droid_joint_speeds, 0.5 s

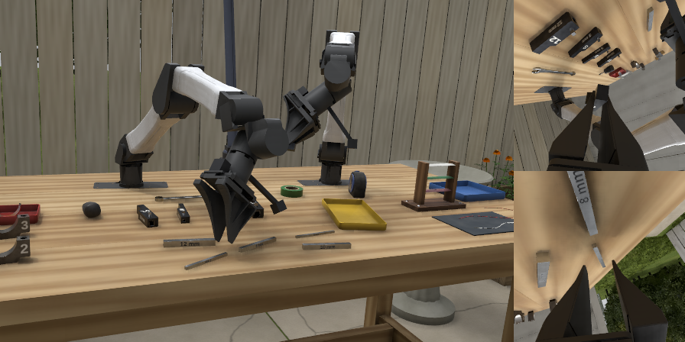R joints 24 54 48 59 128 78, 594 -143 37, 48 -47 -75, 82 54 18, 32. L joints 25 9 93 54 43 -100, 391 38 177, -6 -78 -62, 71 -47 52, 12. Camera 1465 -336 360, -94 27 -21, 26 96 5

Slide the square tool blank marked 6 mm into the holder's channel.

[-0.01, 0.01, 0.13, -0.07, 0.02, -0.02, 0.71, 0.00, 0.00, 0.00, 0.00, 0.00, 0.00, 0.98]
